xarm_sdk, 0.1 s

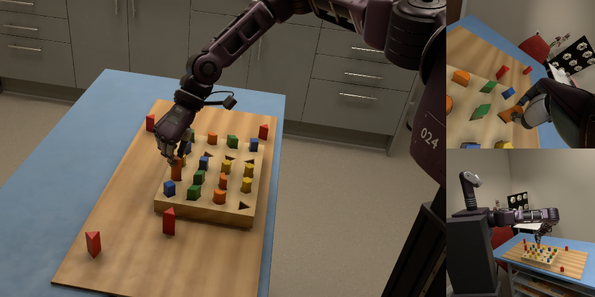R 392 -386 97, 1 -3 -100, 82 57 -1, 3, tips 14 27 104, 14 48 106, 6 38 53, -9 36 47, -18 35 43. Base. Camera 607 353 675, -33 -75 -58, -93 35 8
arm.set_servo_cartesian([392.4, -385.6, 96.6, -179.5, 1.5, 124.6])
arm.set_gripper_position(35)
arm.move_thumb(13.9, 27.0, 104.2)
arm.move_index(13.5, 47.8, 105.7)
arm.move_middle(5.6, 38.0, 52.6)
arm.move_ring(-8.9, 36.0, 46.9)
arm.move_little(-18.3, 34.9, 42.6)
base.move(0.0, 0.0, 0.0)

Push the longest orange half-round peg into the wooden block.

arm.set_servo_cartesian([392.3, -385.7, 90.0, -179.5, 1.5, 124.6])
arm.set_gripper_position(0)
arm.move_thumb(12.9, 39.0, 100.2)
arm.move_index(15.9, 35.6, 100.5)
arm.move_ring(-9.1, 36.2, 46.6)
arm.move_little(-17.9, 34.9, 42.6)
base.move(-0.1, -0.1, 0.0)
